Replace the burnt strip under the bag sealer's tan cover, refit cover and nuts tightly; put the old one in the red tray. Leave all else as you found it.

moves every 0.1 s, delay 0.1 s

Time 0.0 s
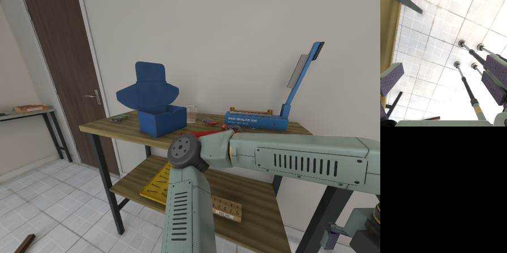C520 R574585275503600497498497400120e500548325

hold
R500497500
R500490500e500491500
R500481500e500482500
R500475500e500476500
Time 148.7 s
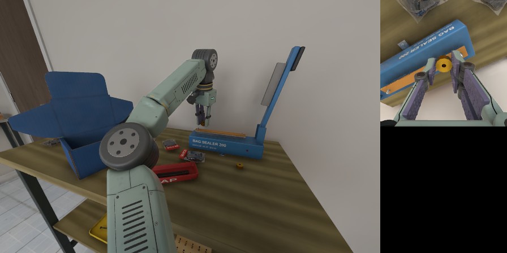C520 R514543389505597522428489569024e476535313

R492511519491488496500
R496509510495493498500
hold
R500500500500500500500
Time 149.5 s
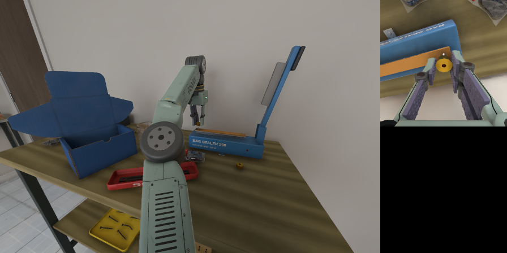C520 R511547396508599513419499559024e485537317

R501510500497500501500
R500509500
R500506501499500500500
R501502501500504500500
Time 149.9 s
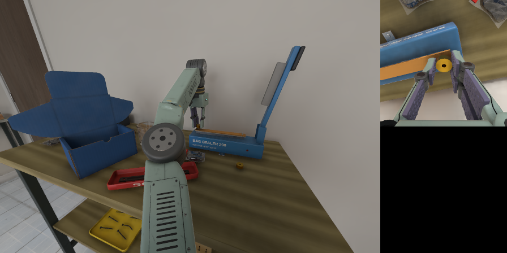C520 R511550396506599510419499559024e485538318

R501502501501523502500
R500502500502544504500
R500502500504556505500
R500502501504558506500e497498497
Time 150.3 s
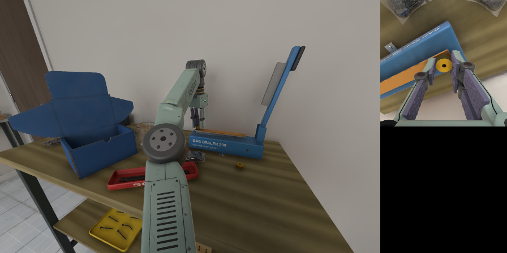C520 R511550396507599509440497580024e486539318

R500502501505558506500
R500502501505559506500
R500501502505558505500
R500501502505559505500
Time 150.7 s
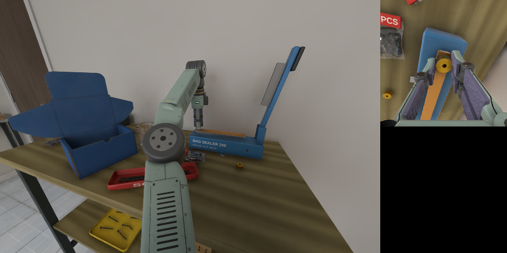C520 R511551396506599508517491598024e486538318

R500501502505557505500
R500501502505558505500
R501501502505559505500
R501501502504558504500
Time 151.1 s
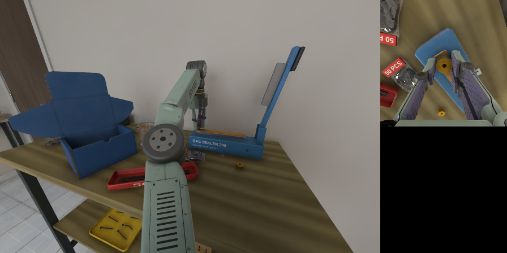C520 R511551396505599508590491543024e485539318

R501501502504557504500e500498499
R501500502504558505500
R501500502505558505500
R502500502505559505500
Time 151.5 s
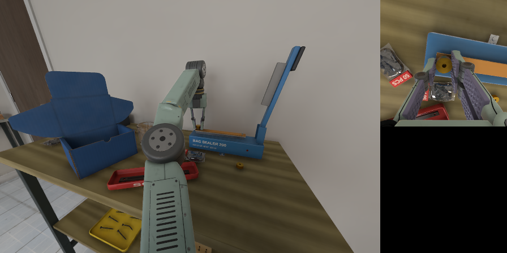C520 R511551396506599508597496474024e486539318

R502500502505559505500
R502500502505558506500
R502499502505558506500
R502499502505559505500
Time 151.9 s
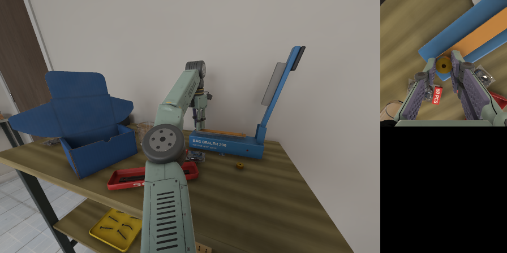C520 R511551396506600508538505408024e487539319

R502499501506559505500e495497498
R502499501506558505500
R502499501506559505500
R502499501505559504500
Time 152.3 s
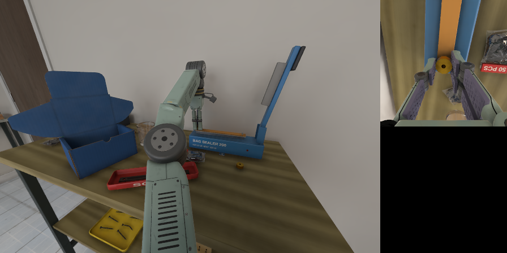C520 R511551396506600508467509406024e487539318

R502499501505558504500
R502499500505558504500
R502499500505559505500e495497498
R502500500504556505510
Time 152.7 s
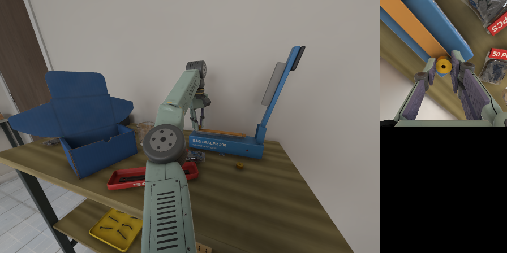C520 R511551396506599509405508471024e485539318

R501499500503539503500
R501499501501521501500
R500500501501508501500
hold
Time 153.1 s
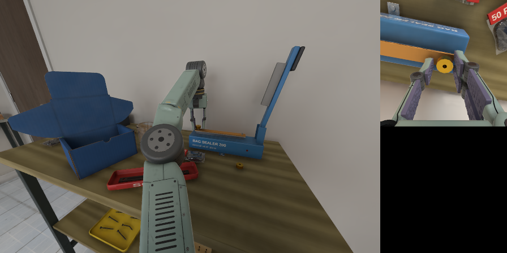C520 R511551397507599509402505519034e486539318

R499500500500500500500
hold
hold
hold
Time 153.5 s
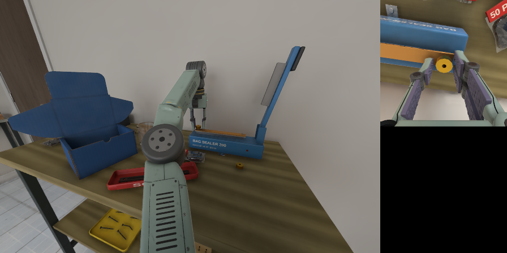C520 R511551397506599509402505520034e485539318

R500500500499477498500
R500500500497454496500
R500499500496442495500
R500499500496442495500
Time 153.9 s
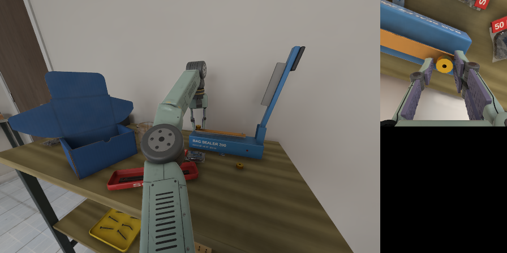C520 R511551397506599509401507489034e485539318

R500500500497443495500
R499500500497443495500
R499500500496441494500
R500500500496442494500
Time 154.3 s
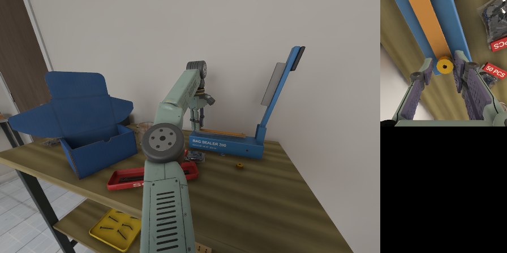C520 R511551397506599509449511414034e486538317

R500500500496441494500
R500499500496443495500
R500499500496443495500
R500500500496442495500
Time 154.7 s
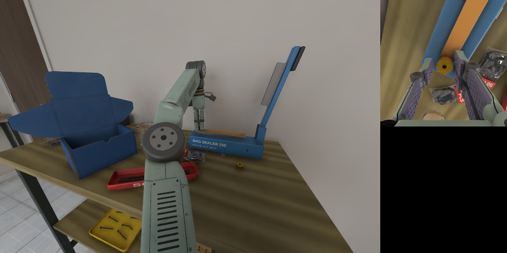C520 R511551397506599509520507402034e486538317

R499500500497442495500
R499500500497442495500
R500499499496442495500
R500500499496442495500
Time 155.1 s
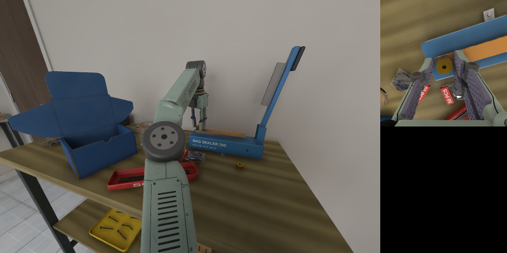C520 R511551397506599509590498457034e486537317

R500500500496443495500
R500500500497442494500e498502501
R501500499497442494500
R500500499496442495500
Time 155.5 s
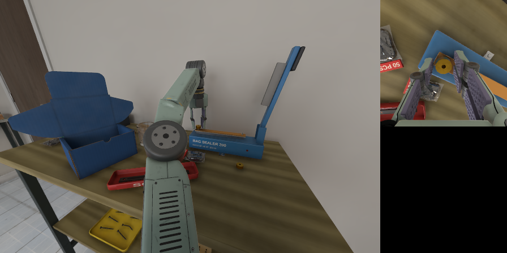C520 R511551396507599509592490538034e485537316

R500499500496443495500
R500500500496442495500e500501501
R500500500496443495500
R500500500496443494500
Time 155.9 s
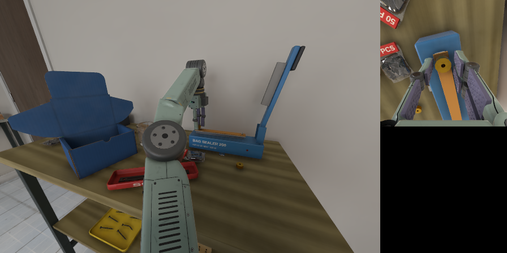C520 R511550396506599509544489589034e486536316

R501500500496441494500
R500500499496442495500e499501501
R500500500496442495500
R500500500497445495482
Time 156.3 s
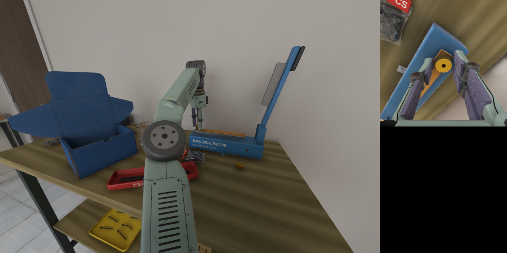C520 R511551396506599509455495589034e485537317

R500499500498460497500
hold
R500500500501515501500
R500501500502542503500
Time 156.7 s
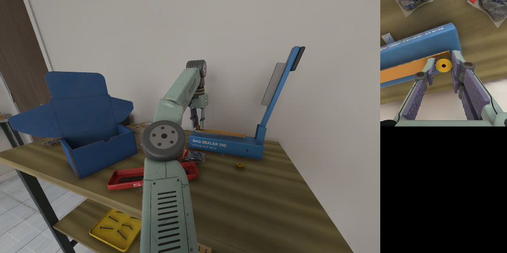C520 R511550396506599509420499560025e485536316

R500501500503556505500
R500501500504559506500
R500500500505559506500
R500500500505559505500
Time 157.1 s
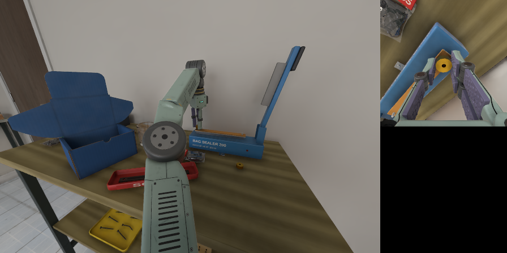C520 R511551396507599508486493599024e486537317

R500500500505558505500
R500500500505558505500
R500500501506558505500
R500500501505558505500
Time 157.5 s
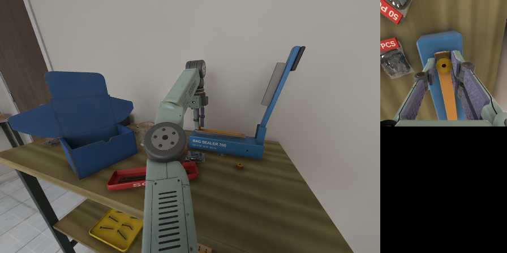C520 R511551396506600508563490577024e486538317

R500500501505558505500
R500500501505558504500
R500500501505559504500
R500500501504559505500
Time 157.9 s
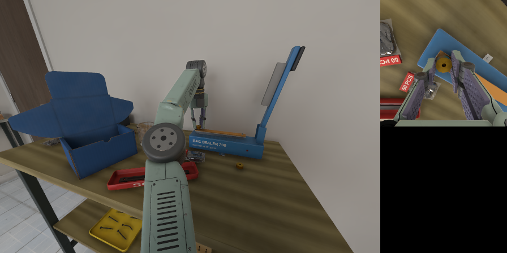C520 R511551396506599508599493516024e486538318

R500500501504557505500
R500500501504557505500
R501501501504557505500
R501501502505558506500e501498498
